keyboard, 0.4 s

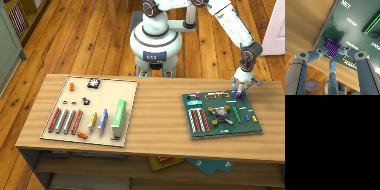R 462 1111 1032, -1 100 0, -100 -1 -10, 31, tips 0 -23 147, 20 11 147, -21 12 147. Base. Camera 1176, -3 74 67, 100 4 0

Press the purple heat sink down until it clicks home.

> x31 thumb 0 7 -2 index -7 -4 -3 middle 8 -5 -3
